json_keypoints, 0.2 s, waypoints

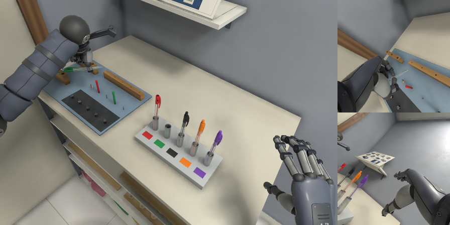R 541 -253 181, 67 61 -42, 31 28 91, 96, tips 15 -12 123, 21 106 124, 4 106 125, -13 107 122, -28 104 102. L 547 400 104, 2 0 -100, -43 -90 -1, 0, tips 18 -35 107, 19 -54 108, 7 -45 64, -10 -42 57, -22 -41 52. Base. Camera 214 -182 553, 58 38 -72, 61 -79 8
{"right": {"points": [460.5, -325.7, 231.3, 523.1, -269.4, 128.0, 559.6, -236.5, 233.1], "thumb": [15.0, -12.1, 123.1], "index": [21.1, 105.7, 124.2], "middle": [4.0, 106.4, 125.3], "ring": [-12.5, 106.7, 121.6], "little": [-28.2, 104.4, 102.2]}, "left": {"points": [544.6, 400.7, 223.8, 543.1, 391.4, 103.7, 551.7, 409.5, 103.9], "thumb": [17.8, -35.3, 106.6], "index": [19.3, -54.4, 107.9], "middle": [6.8, -44.6, 64.1], "ring": [-10.5, -42.3, 57.4], "little": [-21.8, -41.1, 51.7]}, "base": [0.0, 0.0, 0.000]}

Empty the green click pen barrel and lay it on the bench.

{"right": {"points": [460.7, -325.8, 231.3, 523.2, -269.4, 128.0, 559.7, -236.6, 233.1], "thumb": [14.9, -12.0, 123.1], "index": [21.1, 105.6, 124.3], "middle": [3.9, 106.3, 125.3], "ring": [-12.6, 106.7, 121.6], "little": [-28.2, 104.3, 102.2]}, "left": {"points": [558.7, 377.8, 241.7, 554.6, 369.3, 121.6, 565.5, 386.1, 121.8], "thumb": [18.3, -38.3, 104.4], "index": [19.8, -51.2, 106.1], "ring": [-10.6, -42.6, 57.4], "little": [-21.3, -40.7, 52.0]}, "base": [0.2, 0.0, 0.000]}
